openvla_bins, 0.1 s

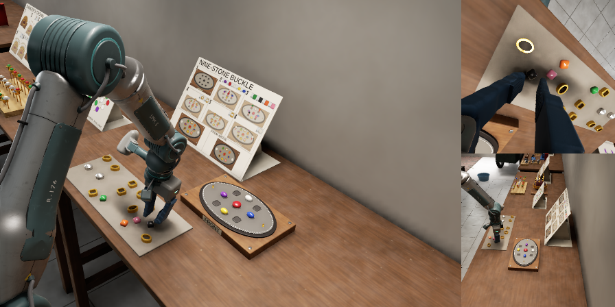R -218 158 1104, -27 75 61, -82 -50 26, 25. Base. Camera 785, 7 -84 -54

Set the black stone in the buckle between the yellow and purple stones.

126 132 129 128 127 128 72 128 128 128
